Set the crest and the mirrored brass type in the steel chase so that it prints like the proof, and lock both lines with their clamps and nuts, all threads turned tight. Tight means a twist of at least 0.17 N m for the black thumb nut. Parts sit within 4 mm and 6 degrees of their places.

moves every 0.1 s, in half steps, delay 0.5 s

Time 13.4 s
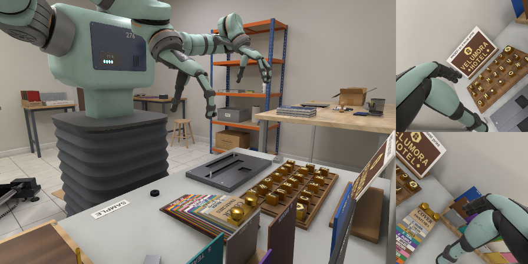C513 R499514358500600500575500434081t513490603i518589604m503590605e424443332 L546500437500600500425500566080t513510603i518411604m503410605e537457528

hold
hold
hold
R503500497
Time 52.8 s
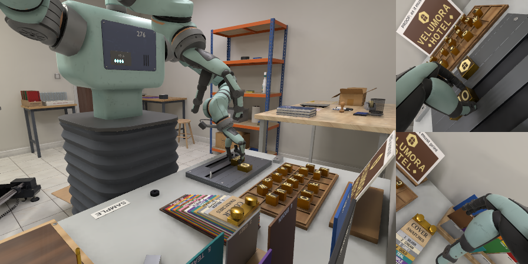C513 R508514354500600500576500435081t513490603i518589604m503590605e434444327 L534569439502600501424501565015t513480605i513442605m506463553e535503523

L519452491m499500505e523468493
L548460480500498500500m500500504
L570470470499496502500m500500502
L582480465499494502500m500500501
L587488464500494500500m500500501
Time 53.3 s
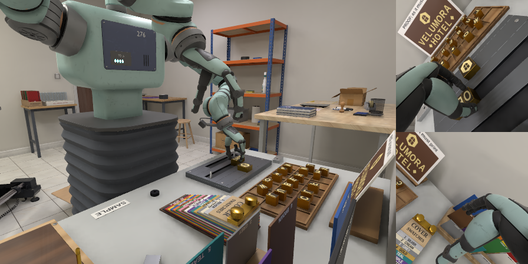C513 R509514354500600500576500435081t513490603i518589604m503590605e434444327 L534565439502600501424501565017t513482605i513440605m506463558e536501523

L587494464500496500500
L585494464498496499500
L585494464498494499500e519492458
L582496467500494500500
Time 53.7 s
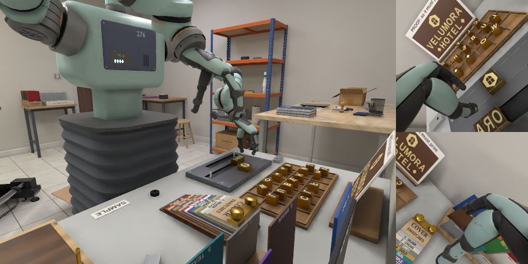C513 R509514354500600500576500435081t513490603i518589604m503590605e434444327 L546559434501600501423501564018t513482605i513440605m505464562e540495520

L575496467500496500500
L563496472498496499500
L548496480
L529496488501498498500
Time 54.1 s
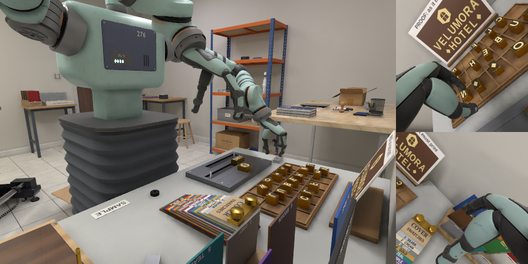C513 R509514354500600500576500435081t513490603i518589604m503590605e434444327 L565558426500600500420500561018t513482605i513440605m505464562e545493513

L510498495
L500496500
hold
hold
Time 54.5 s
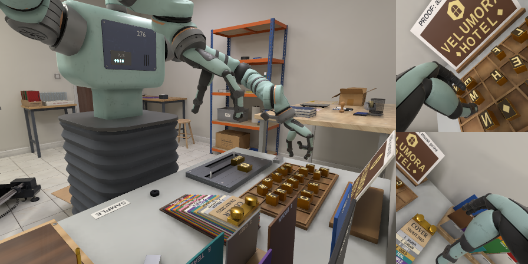C513 R509514354500600500576500435081t513490603i518589604m503590605e434443327 L582558419499600500418500558018t513482605i513440605m505464562e548492504

L497512501
L497526501
L497532501
L496536501
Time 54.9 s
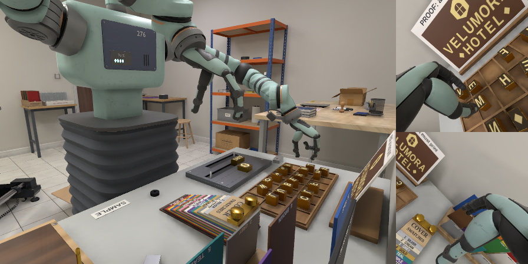C513 R508514354500600500576500435081t513490603i518589604m503590605e434443327 L585558418500600500418500557018t513482605i513440605m505464562e549493501

L496532501
L497524501
L497512501
hold
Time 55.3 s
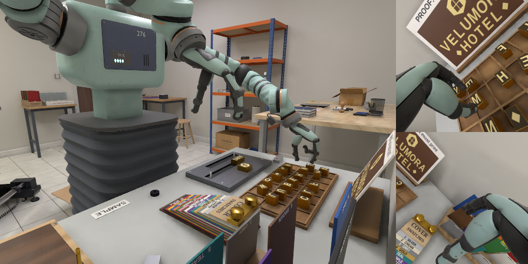C513 R509514354500600500576500435081t513490603i518589604m503590605e434443327 L585562418500600500418500557018t513482605i513440605m505464562e548494501

hold
hold
Lt500495500i500504500
hold
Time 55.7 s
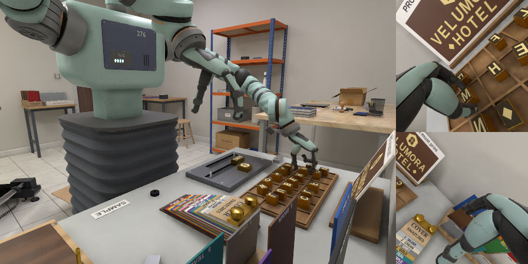C513 R509514354500600500576500435081t513490603i518589604m503590605e434443327 L584569418500600500418500557018t513482605i513440605m505464562e547499499

Lt500495500i500504500
Lt500497499
Lt500493498i501507498m500500498
Lt501488497i502512497m500500497
L498480499t501487496i502513496
L498454499m500500497
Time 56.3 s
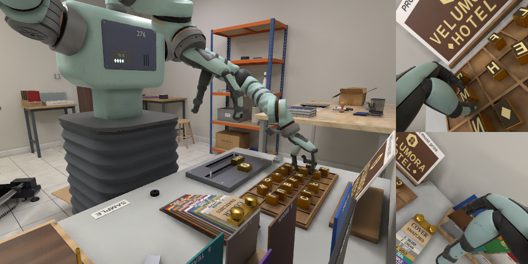C513 R509514354500600500576500435081t513490603i518589604m503590605e434443327 L584569418500600500418500557014t513479605i513442605m505464562e547499499

L479442506m500500497
L445446516501504503500e507468532
L415462524503506505500m500500497e501476536
L401482528505506506500e494490534
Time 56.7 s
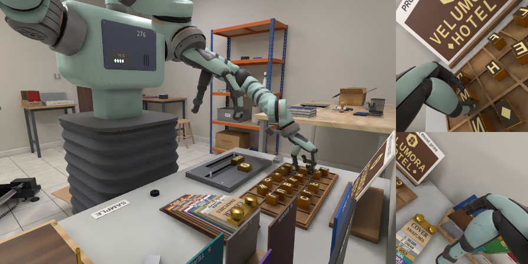C513 R509514354500600500576500435081t513490603i518589604m503590605e434443327 L584569418500600500418500557011t513477604i513444605m505464560e547498500

L396494530505504506500e489500528
L396498530505506504500m500500498
L396502530505506506500
L396504530506506506500
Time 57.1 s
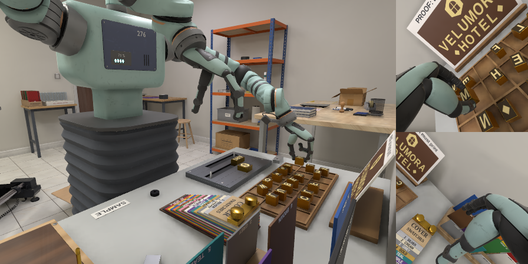C513 R509514354500600500576500435081t513490603i518589604m503590605e434443327 L579559420500600500419499558010t513477604i514444605m505464557e548493504

L399508529506506506500t501488497m500499499
L404512526505504506500
L424520520503504503500
L457532512e488526498
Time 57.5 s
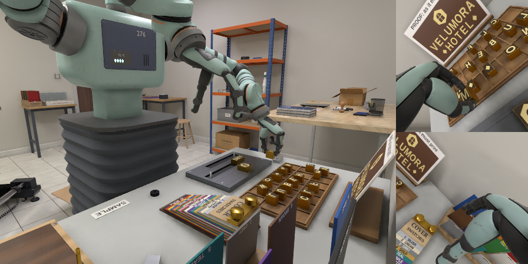C513 R508514354500600500576500435081t513490603i518589604m503590605e434443327 L554557427496600504422495562010t513477604i513444605m505464554e545494513

L480530504501502503500
hold
hold
hold
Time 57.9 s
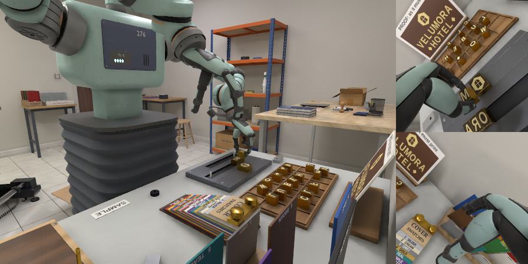C513 R508514354500600500576500435081t513490603i518589604m503590605e434443327 L533560433493599507424490564011t513477604i514444605m505463553e541500515

hold
L497502501501496498500
L499508502
L499506502
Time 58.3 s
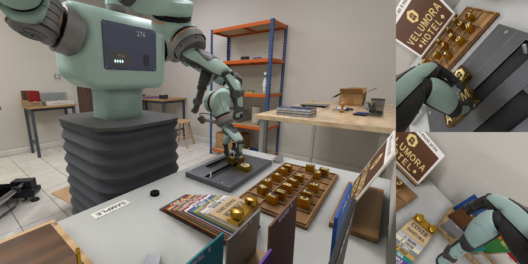C513 R509514354500600500576500435081t513490603i518589604m503590605e434444327 L530565434492599508425489565011t513477604i514444605m505463553e540502515

L497504501500498500500
L498502499499498497500
L501500498495500494500
L499502502492500491500
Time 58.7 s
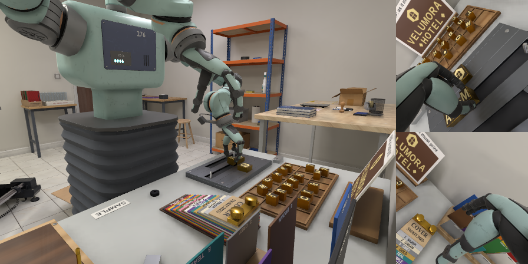C513 R508514354500600500576500435081t513490603i518589604m503590605e434444327 L530566434493599509424489564011t513477604i514444605m505463553e539503515

L496502505491500489500
L496502505492500491500
L498500506494500494500
L500498506
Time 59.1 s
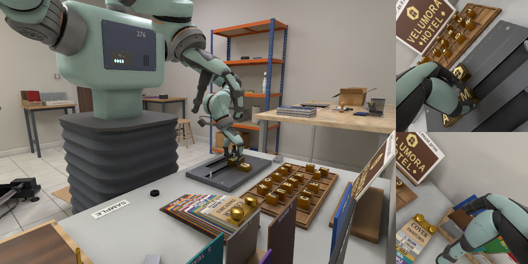C513 R509514354500600500576500435081t513490603i518589604m503590605e434444327 L530568434494600508423490563011t513477604i514444605m505463553e539504515

L501498504
hold
hold
Lt502487497
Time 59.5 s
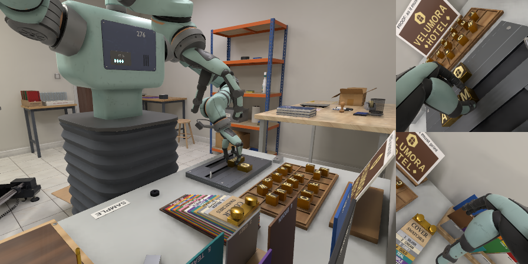C513 R509514354500600500576500435081t513490603i518589604m503590605e434444327 L530569435501600501423500564011t513477604i514444605m505463553e536505518

Lt501492498i500507498
Lt500499500i500501500
Lt499501500i500499500
Lt500502500i501499500
L499498502t500502500i500498500
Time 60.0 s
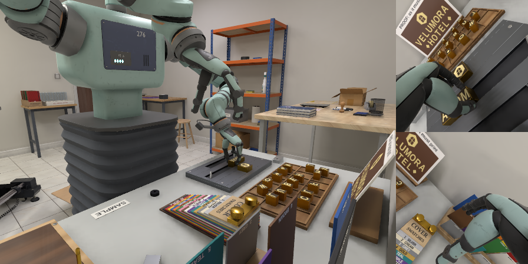C513 R508514354500600500576500435081t513490603i518589604m503590605e434444327 L531569435501600501423500564011t513477604i514444605m505463553e536505518

hold
Li500499500
Lt500502500m500501503
L496488499i500499500m500501506
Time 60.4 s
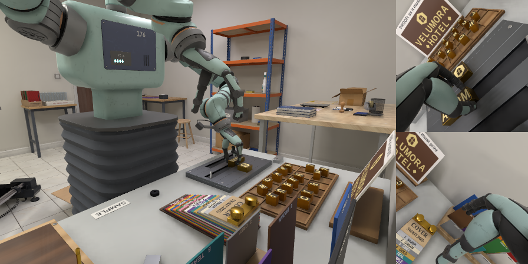C513 R508514354500600500576500435081t513490603i518589604m503590605e434444327 L531569435501600501423500564014t513479604i513443605m505463553e536505518

L499464497m500501506
L505450483i499499500m500500505
L517456451i499499500m500500504e524496457
L528468425e527504433
L534480412500502500500e522510423
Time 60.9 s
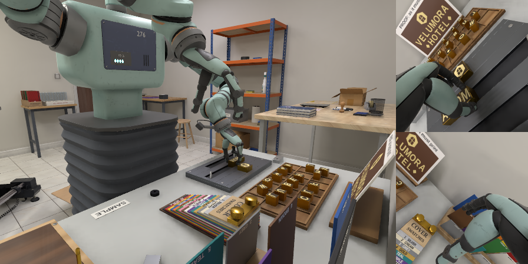C513 R509514354500600500576500435081t513490603i518589604m503590605e434444327 L531569436501600501423500564016t513480604i514441605m505463554e536505519

L535488408e519512420
L535492408
L535494408498502499500
L534496410
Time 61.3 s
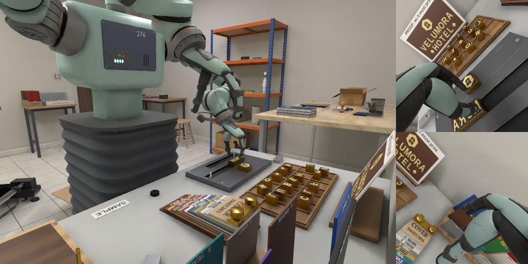C513 R508514354500600500576500435081t513490603i518589604m503590605e434443327 L534560428501600501423500564017t513482604i513440605m505464561e541504510

L534496412
L533496416498502499500
L528496425e501490431
L522496442
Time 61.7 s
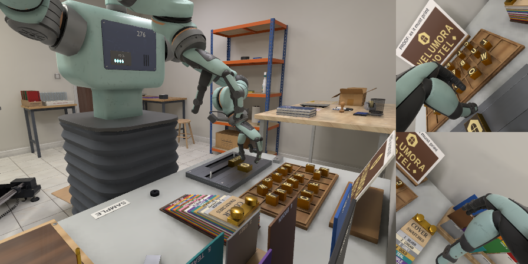C513 R509514354500600500576500435081t513490603i518589604m503590605e434444327 L541558410501600501423500564017t513482604i513440605m505464562e543506497

L516496463498500499500
L507496485
hold
hold
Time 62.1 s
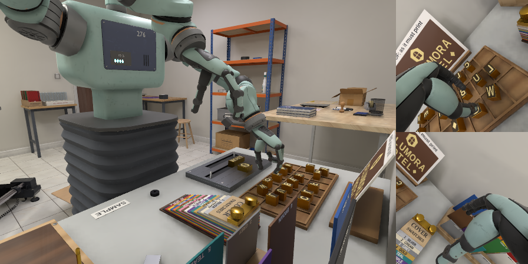C513 R508514354500600500576500435081t513490603i518589604m503590605e434443327 L549558390500600501424500565017t513482604i513440605m505464562e544506479

hold
hold
hold
hold
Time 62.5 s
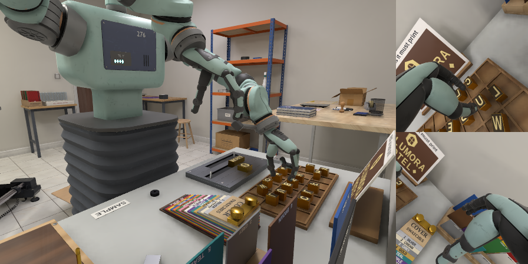C513 R508514354500600500576500435081t513490603i518589604m503590605e434443327 L553558381500600500424500566017t513482604i513440605m505464562e544505471

L499498502
hold
L497498501
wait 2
L500508500
L500522500
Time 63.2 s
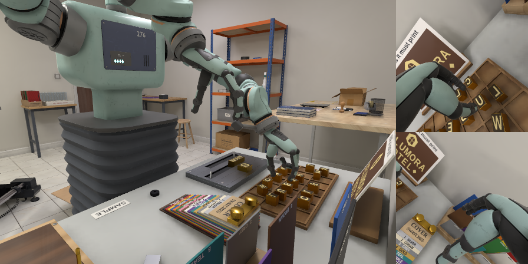C513 R508514354500600500576500435081t513490603i518589604m503590605e434444327 L553558381500600500424500566017t513482604i513440605m505464562e543505471

L497532501
L497536501
L500532500
L500526500
L497514501
hold
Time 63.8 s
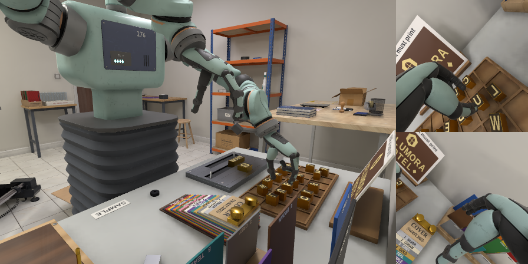C513 R508514354500600500576500435081t513490603i518589604m503590605e434444327 L553561381500600500424500566017t513482604i513440605m505464562e543506471

L497498501
hold
Lt499498500
Lt499495500i500504500
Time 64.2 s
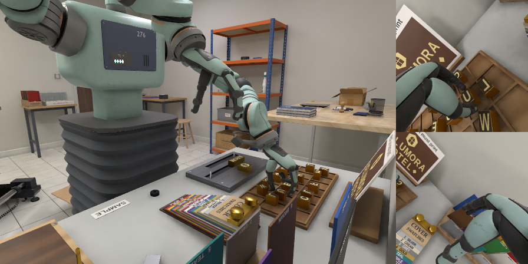C513 R508514354500600500576500435081t513490603i518589604m503590605e434444327 L553569381500600500424500566017t513482604i513440605m505464562e540509470

Lt500495500
hold
Li500501500
Lt501494499i501506499m500500499
Lt501489497i502511497m500500497
Lt501488497i502512497
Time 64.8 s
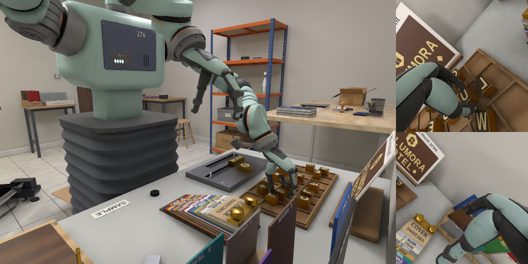C513 R508514354500600500576500435081t513490603i518589604m503590605e434444327 L553570381500600500424500566014t512479604i513441605m505464562e540510470

L499494502t501487496i502513496m500500497
L497474501m500500497
L497448503
L485442527501500503500m500500497e519476525
